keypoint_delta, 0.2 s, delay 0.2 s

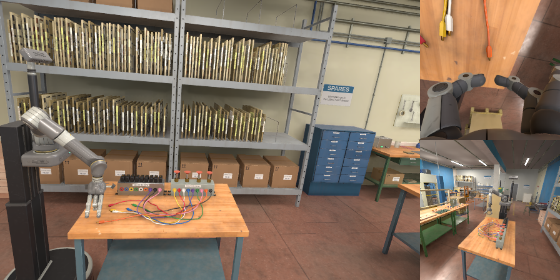R -640 812 1294, -4 100 -6, 28 -5 -96, 17, tips 0 -21 158, 30 124 157, 0 19 160, -30 124 157. Base. Camera 925, 2 24 97, 100 -8 0

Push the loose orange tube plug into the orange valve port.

R543559512498499493505500506t500499499i500500501m500500500r500500501 B500500500
